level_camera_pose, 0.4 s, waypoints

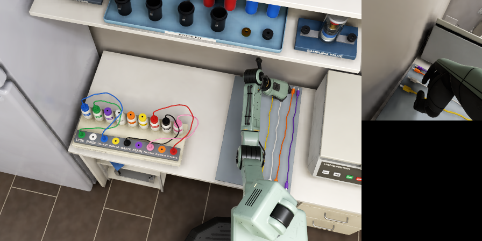R 417 1734 921, 5 97 23, 98 0 -22, 12, tips 22 34 128, 23 78 130, 8 53 90, -13 48 80. Base. Camera 2530, -2 91 41, 100 2 0
R604933480505597523598500478012t500500500i500500500m500500500r500500500 B500500500

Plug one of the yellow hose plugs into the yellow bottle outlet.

R604935481505597524598500478012r499500499
